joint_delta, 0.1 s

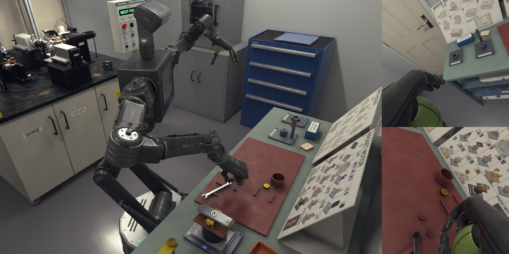R joints 101 82 -122 124 50 -45 53, 420 -325 55, 0 0 -100, 99 13 0, 0, tips 18 35 106, 19 55 108, 7 44 63, -10 42 56, -22 42 51. L joints 82 82 -39 136 91 -98 52, 334 303 306, 0 0 -100, -100 0 0, 96, tips 15 12 123, 21 -106 124, 4 -106 125, -13 -107 122, -28 -104 102. Torso joints 434. Base. Camera 376 -1083 775, -13 84 -53, 99 15 -1

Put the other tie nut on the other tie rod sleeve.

R541557516475694529203500t500504498i501495497m500500500r500500500l500500500 Lt500500500 B500500500
